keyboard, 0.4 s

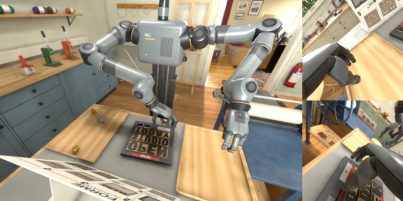R 74 475 513, 0 100 3, 98 0 -17, 77, tips 17 0 123, 28 92 125, 6 94 124, -13 40 66. L 306 426 358, 0 100 0, 31 0 95, 39, tips 16 -18 124, 26 -74 125, 6 -74 125, -13 -40 66. Base. Camera 538, 1 55 84, 100 -2 0

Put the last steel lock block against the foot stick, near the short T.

R> a66 r8 w17 q25 x1 L> x1
